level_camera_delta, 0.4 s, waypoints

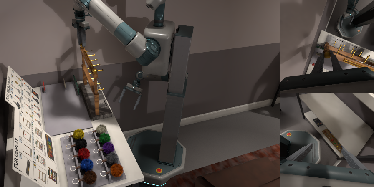R -51 1187 1650, -36 80 -48, -89 -14 44, 128. L -381 688 1674, -1 100 -1, 79 0 -62, 27. Base. Camera 1828, 3 54 84, 100 -5 0

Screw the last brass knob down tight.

R500500500 L500501499500619499473 B500500500
